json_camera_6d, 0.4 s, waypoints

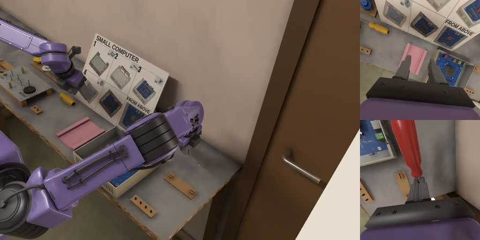R 19 102 1195, -4 58 81, 70 -57 44, 4. L -357 -98 1234, 14 49 86, 87 35 -34, 46. Base. Camera 974, 8 -75 -66
{"right": {"position": [0.019, 0.102, 1.195], "rotation": [-0.717, -0.581, 0.384, 0.696, -0.568, 0.440], "gripper": 0.004}, "left": {"position": [-0.357, -0.098, 1.234], "rotation": [0.466, -0.798, 0.382, 0.873, 0.345, -0.345], "gripper": 0.046}, "base": [0.000, 0.000, 0.000]}

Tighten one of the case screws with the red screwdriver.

{"right": {"position": [-0.064, 0.064, 1.170], "rotation": [-0.442, -0.897, -0.019, 0.853, -0.426, 0.301], "gripper": 0.000}, "left": {"position": [-0.262, -0.092, 1.157], "rotation": [0.068, -0.737, 0.673, 0.997, 0.076, -0.017], "gripper": 0.046}, "base": [0.000, 0.000, 0.000]}
